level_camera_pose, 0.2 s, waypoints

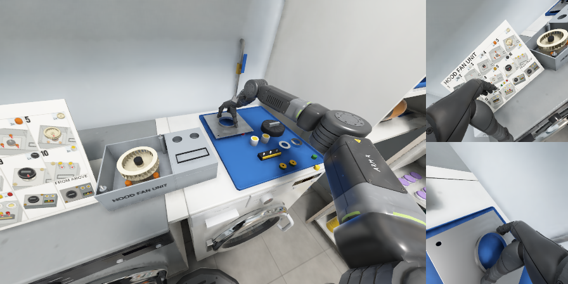R 94 403 615, 0 100 0, -68 -1 73, 96, tips 15 -13 123, 24 106 124, 7 106 125, -10 40 66, -22 40 59. L -488 240 24, 0 100 0, 25 0 -97, 96, tips 15 12 123, 21 -106 124, 4 -106 125, -13 -107 122, -28 -104 102. Base. Head -20 35. Camera 444, 3 67 74, 100 -5 0
R523601404500600500432499573096t500500500i500500500m500500500r500500500l500500500 L378560256500600500525500403096t500500500i500500500m500500500r500500500l500500500 B500500500 E500500

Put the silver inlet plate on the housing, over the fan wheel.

R524601404t500504501i500497501m500498500
